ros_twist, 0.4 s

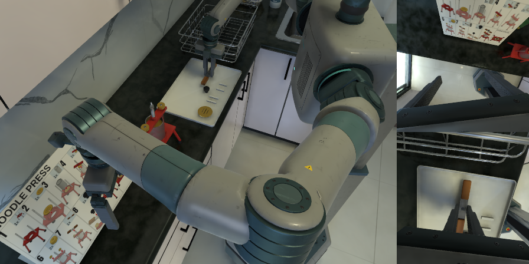R 411 -453 889, 0 0 -100, -94 33 0, 22. L 600 411 1231, 0 0 -100, 0 -100 0, 128. Camera 397 749 1891, 3 -64 -77, -100 -6 0

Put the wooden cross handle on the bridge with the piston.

right_twist: {linear: {x: 0.024, y: 0.127, z: 0.175}, angular: {x: 0.00, y: 0.00, z: 0.00}}
right_gripper: {position: 0.016}
left_twist: {linear: {x: -0.001, y: 0.000, z: 0.001}, angular: {x: 0.00, y: 0.00, z: 0.00}}
left_gripper: {position: 0.128}
